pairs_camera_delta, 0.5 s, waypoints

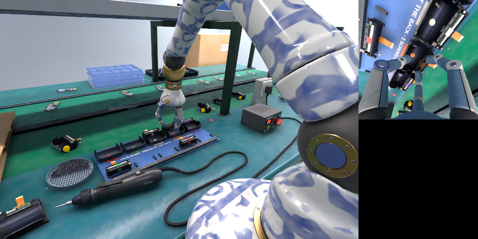R -29 18 753, -5 88 48, -59 -41 70, 38, tips 0 -27 147, 23 14 145, -23 14 146. Base. Camera 399, 3 -90 -44

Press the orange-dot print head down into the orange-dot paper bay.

position x=+9 y=-5 z=-20 rotation rx=-1.3 ry=+0.5 rz=-0.9 grip=+1 thumb thumb_x=+0 thumb_y=-1 thumb_z=-1 index index_x=+1 index_y=-1 index_z=+3 middle middle_x=-2 middle_y=-2 middle_z=+3 | base forward=+0 left=+0 turn_left=+0.0
